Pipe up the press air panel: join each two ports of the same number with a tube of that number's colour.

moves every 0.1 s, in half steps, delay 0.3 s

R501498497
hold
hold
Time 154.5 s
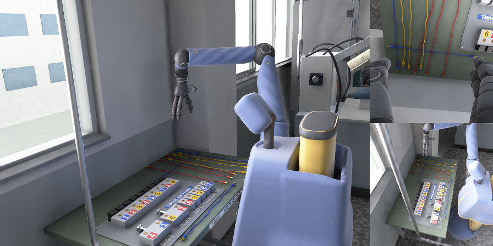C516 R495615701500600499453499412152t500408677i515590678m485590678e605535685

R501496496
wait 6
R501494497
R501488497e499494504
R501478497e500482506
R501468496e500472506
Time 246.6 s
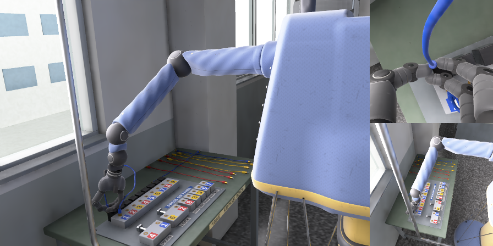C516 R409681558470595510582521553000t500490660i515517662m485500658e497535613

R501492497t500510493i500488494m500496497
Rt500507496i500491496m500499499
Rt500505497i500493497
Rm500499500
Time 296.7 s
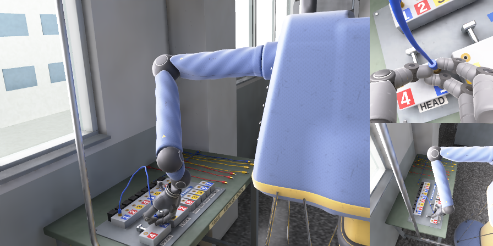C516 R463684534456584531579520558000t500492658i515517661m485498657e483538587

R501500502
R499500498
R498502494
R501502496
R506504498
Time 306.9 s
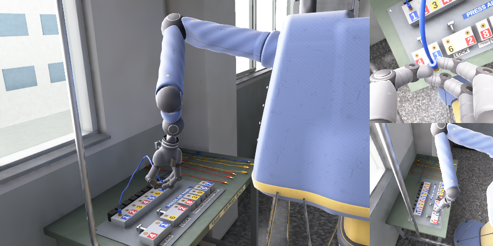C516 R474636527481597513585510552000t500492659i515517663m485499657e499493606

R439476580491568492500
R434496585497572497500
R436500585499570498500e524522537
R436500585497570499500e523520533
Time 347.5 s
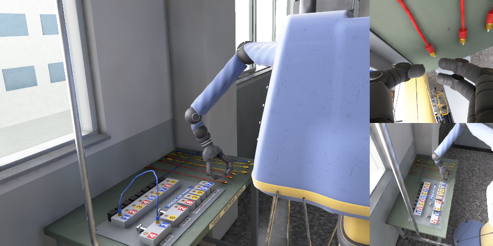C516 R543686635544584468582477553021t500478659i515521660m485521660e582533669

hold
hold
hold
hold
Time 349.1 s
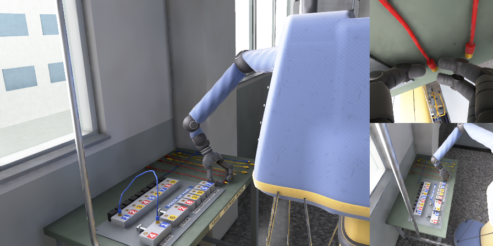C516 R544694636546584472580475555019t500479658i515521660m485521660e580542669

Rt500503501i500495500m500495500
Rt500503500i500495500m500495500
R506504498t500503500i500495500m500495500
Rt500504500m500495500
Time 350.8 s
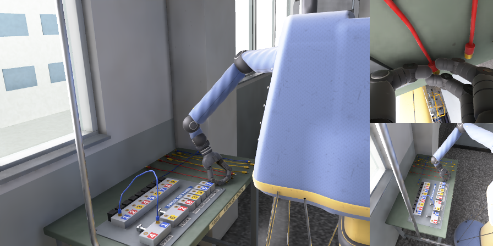C516 R544695636547584473579473555000t500490657i515515659m485500655e579542668

R487410504509500516500t500509494i500486493m500499499
R476394510510500520500t500506496i500488495m500501500
R463386516510500518500t500505497i500490496m500502501e557434507
R449386524509500514500t500506496i500489495m500501500
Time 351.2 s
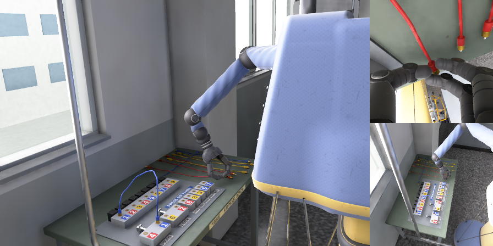C516 R542682638540589477581478554000t500489657i515514660m485500656e590534671

R437390532507500510500t500508495i500488494m500499499
R430394537507500508500t500510494i500487493m500497498
R428398537508500506500t500511493i500485492e484452495
R428396539508500506500m500496498e474448491
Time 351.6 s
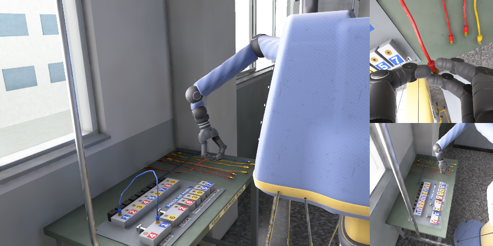C516 R531657644528595483584484552000t500489658i515514660m485502656e600520672

R428394539506500506500t500513493i500483492m500495498e476450491
R426398538507498508500e474454489
R425400540509498508500e462456487
R421406543508500506500e455458485
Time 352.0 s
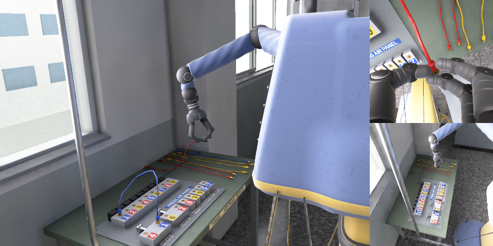C516 R515635653522597488585487551000t500489658i515514660m485501656e597509670

R417410544507500508500e450456482
R416416545507500508500e441436472
R410418549507500508500t500511493i500484491m500497498e427416460
R407426550507498508500t500509494i500486492m500498498e422434459
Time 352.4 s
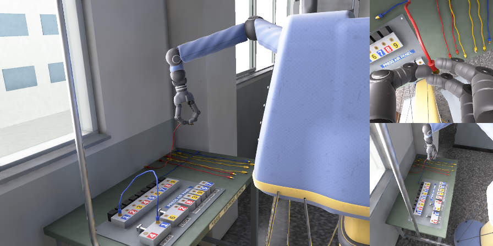C516 R497614663517598493585489551000t500489659i515514661m485501657e588498666

R405430552507500508500t500510493i500485491m500497498e424464465
R404438555507500508500t500511492i500483490m500496497e421486468
R405444557507500508500t500512492e413492464
R410450553507500508500
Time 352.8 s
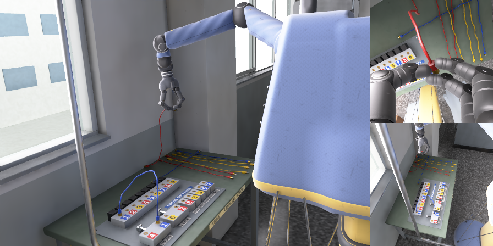C516 R476597675511599497586492551000t500489659i515514661m485501657e572483658

R419454544507500508500
R439464532506500506500
R462476520
R484488509503500503500
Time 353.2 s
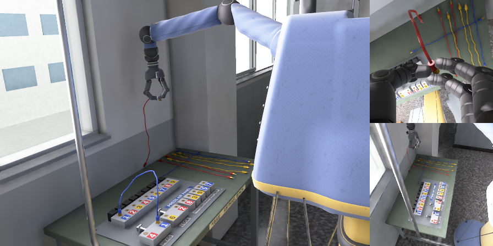C516 R455586687505600500586496551000t500489659i515514661m485501657e555481650

Rt500509495i500485492m500498499
Rt500505497i500488493m500501500
Rt500504498i500489494m500502501
hold
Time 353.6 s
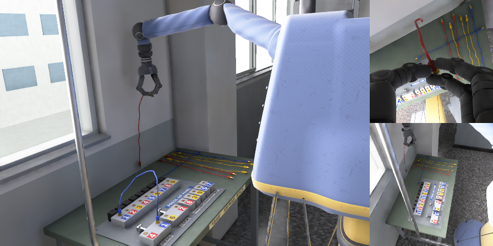C516 R449583691503600501586497551000t500489659i515514661m485501657e549481647

hold
R502498493t500506496i500488493m500499499
Rt500508495i500487492m500498499
Ri500486492
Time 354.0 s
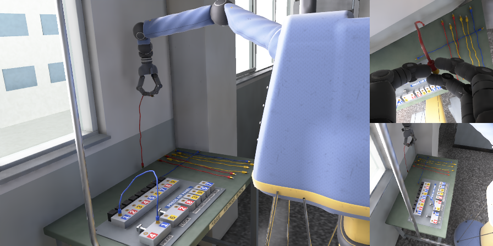C516 R449584691503600501586497551000t500489659i515514661m485502657e550481647

Rt500505497i500489494m500501500
R503496495
hold
Ri500488493
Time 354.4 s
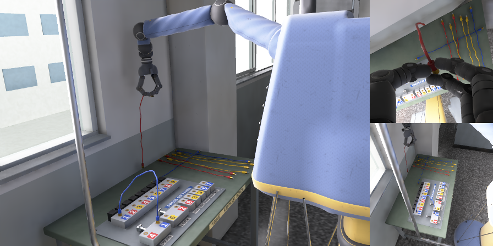C516 R450584690503600501586497551000t500489659i515514661m485502657e550481647

R501494496t500507495i500487492m500498499
R501488496t500508495i500486492
R503480495503500501500
R503472495503500503500t500505498i500489494m500500501
R502466493504504505500t500504498m500501501
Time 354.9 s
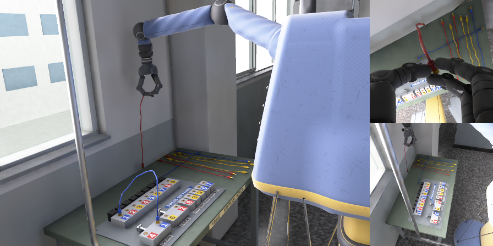C516 R450583690503600502586497551000t500489659i515514661m485502656e550481647

R499464490504508505500
R495464485504512505500t500505497i500488493
R492464481503516503500t500507496i500487492m500499499
R491464478503522503500t500508496i500486492m500498499
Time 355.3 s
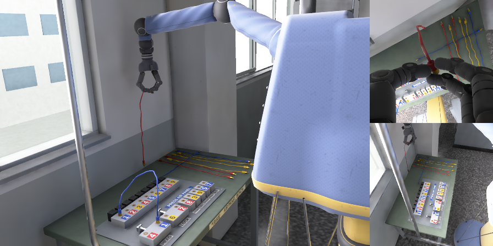C516 R450577690500600504588498548000t500489659i515514661m485502657e554478648

R489464470503528503500
R487464466503534501500t500507497i500487493m500499500e486482481
R486464462503538501500t500508496i500486492m500498499e477472474
R483466457503546501500t500509494i500485491m500497498e475476472
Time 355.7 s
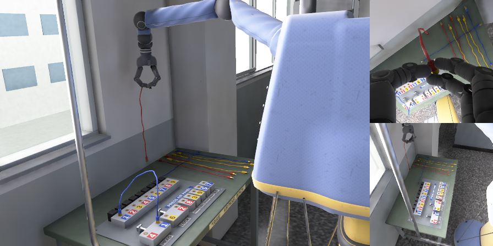C516 R447569685498600507595500532000t500489659i515514661m485502657e555475647

R481472453501550502500t500511493i500484490m500496497e470478470
R479480452501552502500t500512492i500483489m500495497e464488473
R478494450498556501500e461498476
R478512450496556501500t500513493i500482489m500495497e460504479
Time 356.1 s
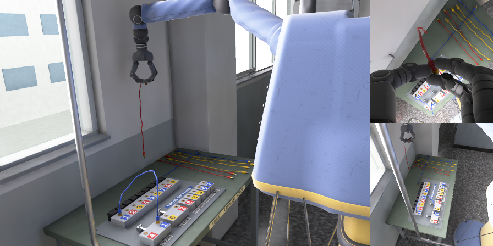C516 R443563677499600509600501498000t500489659i515514661m485501657e552467641

R476526451496554501500e463520488
R479534454498548501500
R483538457498544501500
R486540462499538503500
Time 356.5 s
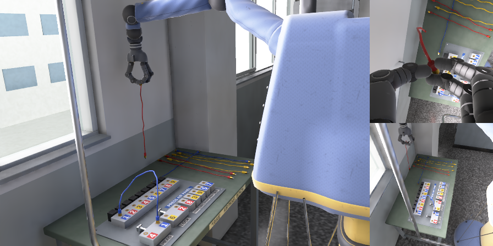C516 R438565666501600507590502457000t500489659i515514661m485501657e546467637

R487540466499532503500e480530504
R489538470501526502500e477514493
R490538474501522502500e477514493
R493528479500514500500
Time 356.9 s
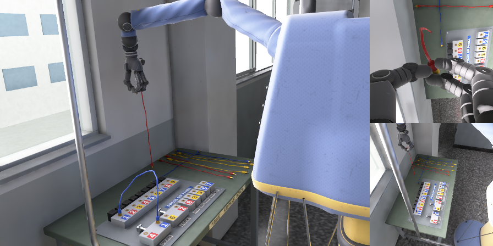C516 R434575659502600506573502432000t500489659i515514661m485501657e542473638

R499510490500506500500t500511494m500496498
Rt500508496i500484491m500498499
hold
hold
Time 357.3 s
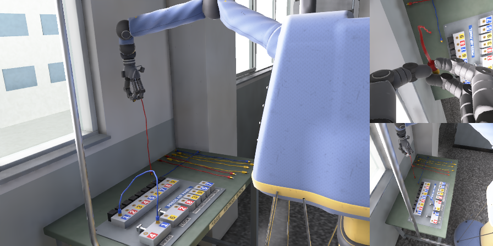C516 R432582655503600506565503424000t500489659i515514661m485501657e539474637

hold
hold
hold
hold
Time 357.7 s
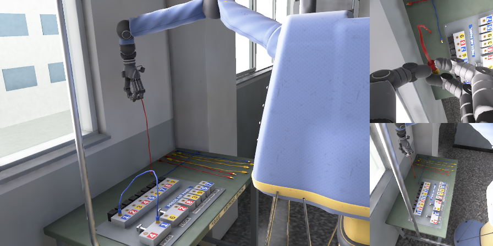C516 R433582655502600506565503424000t500489659i515514661m485501657e540474638

hold
hold
R488522474502494499500
R474550449506486498500t500507496i500485491m500499499
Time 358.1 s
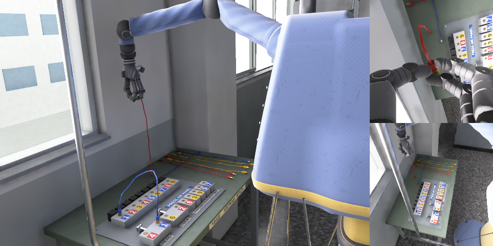C516 R433582655502600506565503424000t500489659i515514661m485501657e539474638

R464574432508480498500t500506497i500486491
R459584423508476500500t500503499i500489494m500502501
R459588421508474500500i500488493
R458588419508474500500t500505497i500487492m500501500e434542464
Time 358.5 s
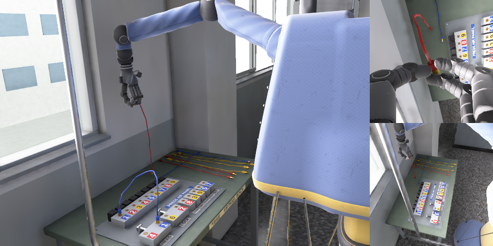C516 R427592646503600509572504431000t500489659i515514661m485501657e532478635

R460590418506474500500t500506497m500499500
R458590419506474500500t500507496i500486491m500498499e439574473
R458592419509474501500t500508496i500485491e439582471
R457590421509474501500t500509495i500484490m500497498e439566458
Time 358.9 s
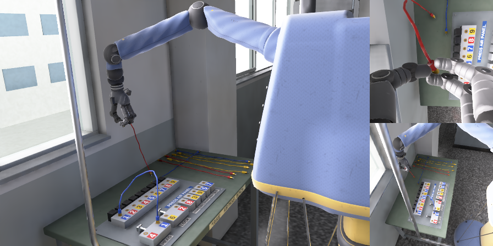C516 R418613629502599515585507447000t500489659i515514661m485502657e519487627

R456588419507474502500e438556448
R458590419508474504500
R458590419509474503500e444574448
R459590421509474503500e447590451
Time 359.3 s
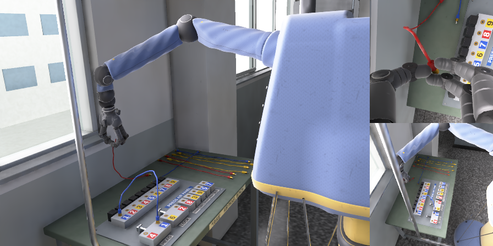C516 R408634612498598521593509465000t500489659i515514661m485501657e505501618

R459590423508474504500e453584450
R459590423508472504500
R471584419506466506500e468572458
R489574418504460507500
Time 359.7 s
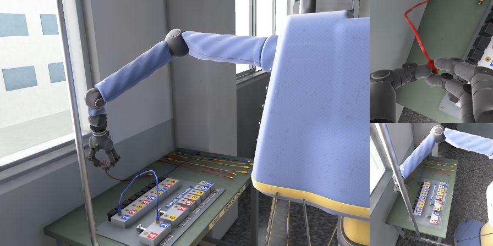C516 R398655595492596526598512485000t500489659i515514661m485501657e494517607

R512552429500454508500e514566531
R526534435496450508500e529548554
R535526445495450506500e526518544
R533522446495452506500
